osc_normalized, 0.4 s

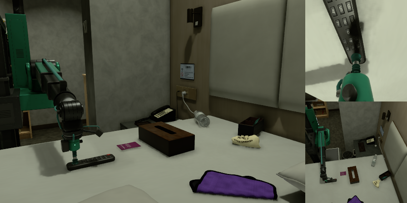R 79 -745 639, 0 0 -100, 0 -100 0, 0. Camera -47 -1568 1007, 47 87 -18, 88 -48 -1

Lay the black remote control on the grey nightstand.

[0.000, -0.002, 0.197, 0.000, 0.000, 0.000, 1.00]
